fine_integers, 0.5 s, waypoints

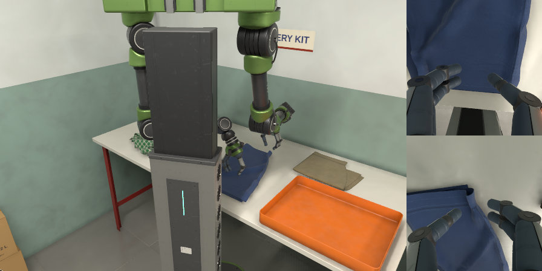R 545 -282 883, 0 0 -100, -46 -89 0, 42, tips 0 -30 145, 12 29 147, -12 29 147. L 228 -123 883, 0 1 -100, -42 -91 -1, 42, tips 0 30 145, 12 -29 146, -12 -29 146. Base. Camera -1075 -331 1704, 87 24 -43, 25 -97 -2
54483,-28162,88270,30516,-7406,-52,4202,0,-2976,14541,1151,2945,14699,-1152,2927,14697,22847,-12328,88274,-30588,6810,-1,4204,0,3036,14503,1152,-2867,14637,-1151,-2888,14629,0,0,0

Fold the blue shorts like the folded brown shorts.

54315,-27290,86179,30700,-6882,0,4217,0,-3004,14546,1151,3009,14702,-1152,2915,14703,15550,-20503,85847,-30726,6449,54,4230,0,3043,14499,1152,-2931,14660,-1152,-2952,14652,1,0,-2
